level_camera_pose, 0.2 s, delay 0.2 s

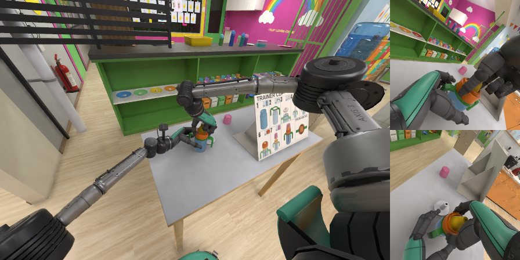R 50 381 433, -12 99 -2, 91 11 40, 51, tips 17 20 124, 24 87 125, 5 86 125, -10 43 56, -22 42 51. L 44 423 440, 96 28 1, 1 0 -100, 88, tips 16 5 125, 21 -98 125, 4 -98 125, -12 -99 121, -28 -99 105. Base. Head -27 33. Camera 489, 4 65 76, 100 -6 0
R512595358488599498591511540051t500500500i500500500m500500500r500500500l500500500 L511606360596528501501500400088t500500500i500500500m500500500r500500500l500500500 B500500500 E500500

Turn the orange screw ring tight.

R512595358488599498591511540037t499527492i499485499m501483497r500500501 L514606360596528501501500400089i500499500r500499499
